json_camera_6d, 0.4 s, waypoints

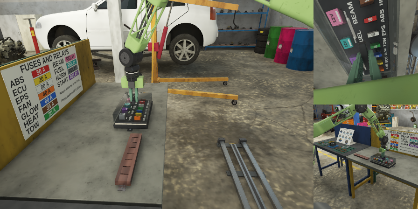R -119 -13 1057, 2 91 42, 100 1 -7, 16. Base. Camera 510, -2 -91 -42
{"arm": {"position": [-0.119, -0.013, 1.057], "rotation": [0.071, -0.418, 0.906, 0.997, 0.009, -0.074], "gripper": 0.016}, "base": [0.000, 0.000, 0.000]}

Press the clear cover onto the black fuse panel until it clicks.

{"arm": {"position": [-0.120, -0.010, 1.058], "rotation": [0.069, -0.419, 0.906, 0.997, 0.010, -0.072], "gripper": 0.000}, "base": [0.000, 0.000, 0.000]}
